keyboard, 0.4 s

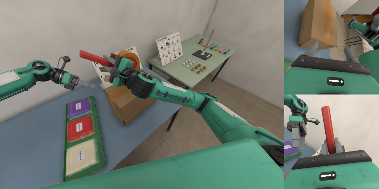R -157 243 402, -77 -10 63, 44 -81 40, 22. L -253 377 387, 86 51 9, 44 -63 -65, 90. Base. Head -11 49. Camera 698, 0 75 66, 100 0 0

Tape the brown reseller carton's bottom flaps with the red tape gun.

R> d84 f2 w72 k6 e8 l3 x22 L> a12 f39 s16 k28 q16 l5
